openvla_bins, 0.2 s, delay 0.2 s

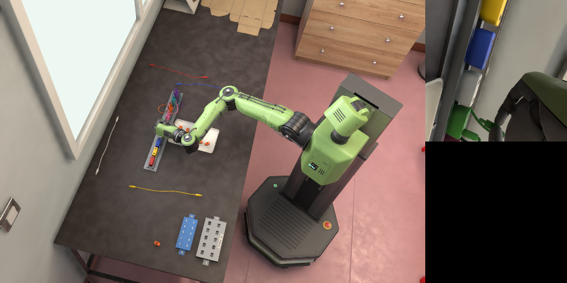R -232 -98 1930, -16 -64 75, -99 7 -15, 0, tips 19 37 106, 19 56 107, 7 45 63, -10 43 56. Base. Camera 1669, 7 -53 -84

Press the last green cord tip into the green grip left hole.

129 129 130 127 132 127 0 128 130 126 128 126 128 128 128 128 128 128 128 128 128 128
